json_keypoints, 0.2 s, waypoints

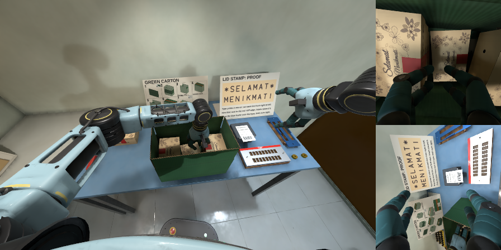R 497 -300 372, 64 4 -77, -76 -4 -64, 104, tips 18 -60 131, 19 60 131, -19 60 131, -19 -60 131. L 468 -10 144, 0 0 -100, -29 96 0, 17, tips 18 18 131, 19 -16 130, -19 -17 131, -19 17 131. Base. Head 6 49. Camera 130 6 669, 66 7 -75, 10 -100 0
{"right": {"points": [419.7, -304.4, 464.1, 544.3, -297.7, 412.2, 449.4, -302.3, 332.3], "thumb": [18.4, -60.3, 131.1], "index": [18.6, 60.0, 130.9], "middle": [-18.6, 60.4, 130.9], "ring": [-18.6, -59.7, 131.5]}, "left": {"points": [467.8, -9.4, 263.8, 462.4, 8.0, 143.7, 473.3, -27.9, 143.9], "thumb": [18.2, 18.1, 130.7], "index": [18.6, -15.6, 130.4], "middle": [-18.6, -17.0, 130.9], "ring": [-18.6, 17.3, 131.0]}, "base": [0.0, 0.0, 0.000], "head": [0.098, 0.851]}

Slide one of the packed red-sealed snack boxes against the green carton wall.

{"right": {"points": [420.8, -303.1, 463.9, 545.2, -296.8, 411.6, 450.4, -301.2, 332.1], "index": [18.6, 60.2, 131.6], "middle": [-18.6, 60.5, 131.7], "ring": [-18.6, -60.0, 131.4]}, "left": {"points": [466.6, -7.9, 261.8, 460.7, 13.4, 141.6, 473.9, -30.2, 141.9], "thumb": [18.2, 18.3, 130.8], "index": [18.6, -23.3, 132.5], "middle": [-18.6, -18.0, 131.2], "ring": [-18.6, 16.7, 131.2]}, "base": [0.1, -0.1, 0.000], "head": [0.101, 0.851]}
